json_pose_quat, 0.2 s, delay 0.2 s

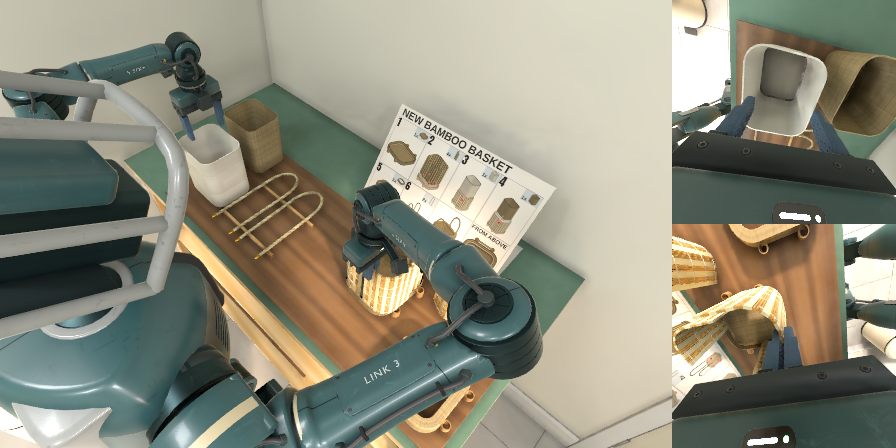R 436 -80 180, 0 -1 -100, -100 7 0, 3. L 432 498 222, -1 -1 -100, 100 0 -1, 78. Base. Camera 73 -358 901, 43 45 -78, 72 -70 0
{"right": {"position": [0.436, -0.080, 0.180], "rotation": [0.004, 0.683, -0.731, 0.002], "gripper": 0.003}, "left": {"position": [0.432, 0.498, 0.222], "rotation": [0.001, -0.706, -0.708, 0.007], "gripper": 0.078}, "base": [0.000, 0.000, 0.000]}

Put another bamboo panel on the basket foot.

{"right": {"position": [0.442, -0.067, 0.173], "rotation": [0.001, 0.679, -0.734, 0.005], "gripper": 0.000}}
